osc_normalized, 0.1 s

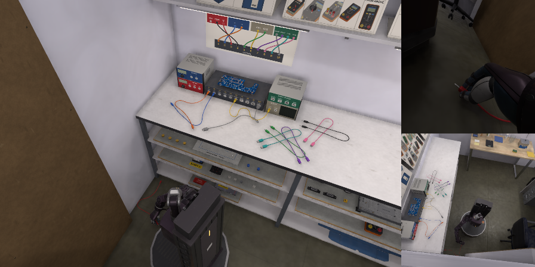R 386 -60 37, -21 14 -97, 21 97 9, 6, tips 14 29 105, 17 49 106, 3 47 106, -10 41 103, -23 42 92. Base. Camera -470 409 2125, 41 -51 -76, -80 -60 -3

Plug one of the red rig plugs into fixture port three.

[0.003, -0.003, 0.029, -0.010, 0.013, 0.014, 1.00, 0.000, 0.000, 0.000, 0.000, 0.000, 0.000, 0.000, 0.000, 0.000, 0.000, 0.000, 0.000, 0.000, 0.000, 0.000, 0.000, 0.000, 0.000]
